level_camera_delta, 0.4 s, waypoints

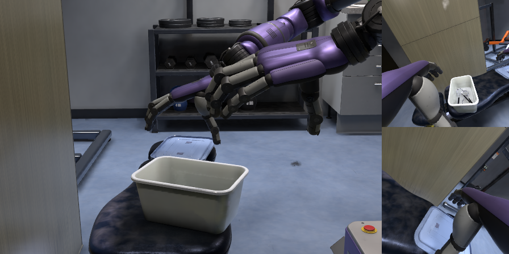R -40 523 1699, -16 99 1, -96 -16 22, 168, tips 26 -44 201, 37 207 201, 7 207 202, -22 208 196, -49 204 162. L 162 297 1102, -26 91 31, 96 28 -1, 168, tips 26 39 205, 37 -205 202, 7 -204 203, -24 -197 200, -51 -177 180. Camera 1031, 0 28 96, 100 2 0

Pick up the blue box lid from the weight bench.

R498505500500500497500t501500500i500500500m500500500r499500500l500500500 L501500500500500499500t500505497i500498499m500497499r502489496l502473482
